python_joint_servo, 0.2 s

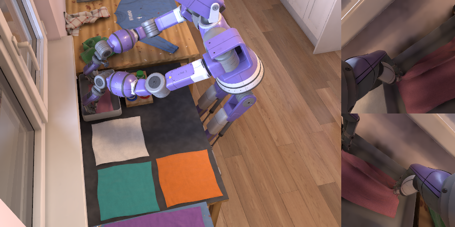R joints 69 27 -45 67 33 -63 27, 635 -208 19, -10 0 -99, 99 -1 -10, 0, tips 16 41 125, 22 52 126, 5 51 125, -13 47 122. L joints 87 -1 -74 39 38 -56 47, 657 -13 21, -10 1 -99, -99 1 10, 0, tips 13 -42 124, 22 -50 126, 4 -50 126, -13 -47 122. Torso joints 454. Base. Camera 519 1186 1392, -14 -61 -78, -97 23 -1
right.servo_j([1.206, 0.474, -0.780, 1.162, 0.584, -1.092, 0.468])
right.gripper.move(0.000)
right.move_thumb(0.016, 0.041, 0.125)
right.move_index(0.022, 0.052, 0.126)
right.move_middle(0.005, 0.051, 0.125)
right.move_ring(-0.013, 0.047, 0.122)
left.servo_j([1.513, -0.017, -1.283, 0.685, 0.655, -0.986, 0.822])
left.gripper.move(0.000)
left.move_thumb(0.013, -0.042, 0.124)
left.move_index(0.022, -0.050, 0.126)
left.move_middle(0.004, -0.050, 0.126)
left.move_ring(-0.013, -0.047, 0.122)
torso.move(0.454)
base.move(0.000, 0.000, 0.000)

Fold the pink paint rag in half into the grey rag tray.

right.servo_j([1.212, 0.469, -0.780, 1.148, 0.587, -1.088, 0.460])
right.gripper.move(0.001)
right.move_thumb(0.018, 0.058, 0.116)
right.move_index(0.020, 0.048, 0.124)
right.move_middle(0.004, 0.054, 0.123)
right.move_ring(-0.014, 0.059, 0.123)
left.gripper.move(0.001)
left.move_thumb(0.018, -0.059, 0.115)
left.move_index(0.020, -0.043, 0.122)
left.move_middle(0.004, -0.049, 0.122)
left.move_ring(-0.013, -0.056, 0.122)
